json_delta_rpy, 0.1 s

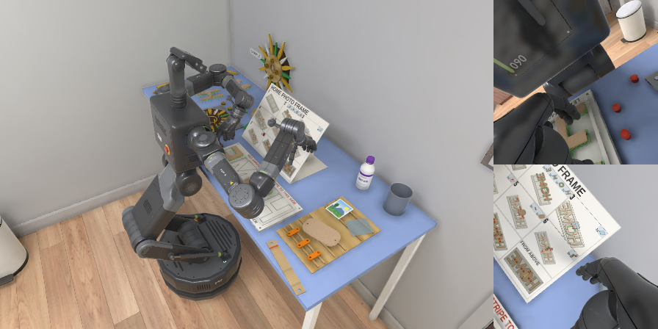R 353 -400 207, 0 0 -100, 94 34 0, 96, tips 15 -12 123, 21 106 124, 4 106 125, -13 107 122, -28 104 102. L 222 -4 82, 0 0 -100, 99 12 0, 60, tips 15 -9 125, 24 -85 126, 6 -85 125, -10 -41 66, -21 -39 59. Base. Camera -369 -1183 1068, 39 64 -66, 86 -52 0

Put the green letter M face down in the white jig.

{"left": {"position": {"x": 13.3, "y": 19.1, "z": -0.4}, "rotation": {"roll": 0.0, "pitch": 0.0, "yaw": 4.7}, "grip": 0.93, "thumb": {"thumb_x": 0.0, "thumb_y": 3.2, "thumb_z": 0.0}, "index": {"index_x": 0.0, "index_y": -2.7, "index_z": 0.0}, "middle": {"middle_x": 0.0, "middle_y": -2.5, "middle_z": 0.0}}}
